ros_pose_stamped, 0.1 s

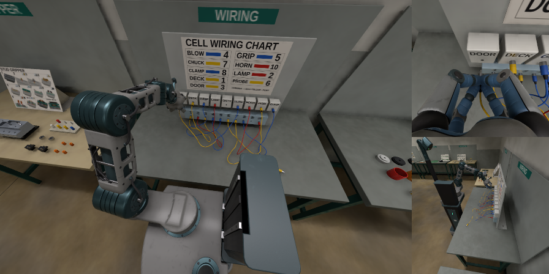R 188 -556 202, 2 -63 -78, -72 53 -44, 5, tips 0 -8 154, 9 0 154, 0 15 155, -14 0 155. Base. Head -83 52. Camera -51 88 736, 7 -62 -78, -99 -12 0
pose: {position: {x: 0.1884, y: -0.5557, z: 0.2022}, orientation: {x: 0.374, y: -0.865, z: 0.310, w: 0.124}}
gripper: {position: 0.0045}
thumb: {thumb_x: 0.0000, thumb_y: -0.0084, thumb_z: 0.1538}
index: {index_x: 0.0089, index_y: 0.0000, index_z: 0.1535}
middle: {middle_x: 0.0000, middle_y: 0.0152, middle_z: 0.1554}
ring: {ring_x: -0.0144, ring_y: 0.0000, ring_z: 0.1555}
base: {forward: 0.0000, left: 0.0000, turn_left: 0.000}
head: {pan: -1.450, tilt: 0.902}

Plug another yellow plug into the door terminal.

pose: {position: {x: 0.1871, y: -0.5619, z: 0.2031}, orientation: {x: 0.374, y: -0.865, z: 0.310, w: 0.124}}
gripper: {position: 0.0000}
thumb: {thumb_x: 0.0000, thumb_y: 0.0070, thumb_z: 0.1435}
index: {index_x: -0.0159, index_y: 0.0000, index_z: 0.1353}
middle: {middle_x: 0.0000, middle_y: -0.0142, middle_z: 0.1353}
ring: {ring_x: 0.0150, ring_y: 0.0000, ring_z: 0.1347}
base: {forward: -0.0001, left: 0.0000, turn_left: -0.001}
